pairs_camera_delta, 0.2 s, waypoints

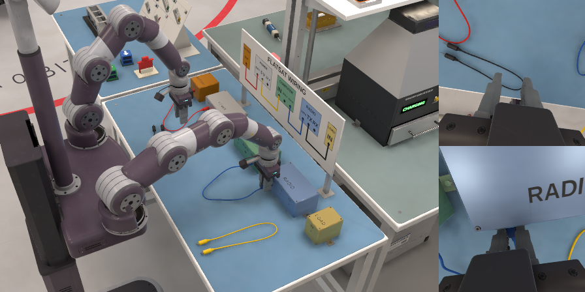R 163 141 1798, -1 74 68, 46 60 -65, 15. L -140 -107 1865, -1 74 67, 47 59 -65, 32. Base. Camera 1349, 1 -74 -67

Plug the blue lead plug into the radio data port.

R: position x=+5 y=-2 z=+2 rotation rx=+0.1 ry=+0.1 rz=-0.1 grip=-15 | L: position x=+0 y=+0 z=+0 | base forward=+0 left=+0 turn_left=+0.0
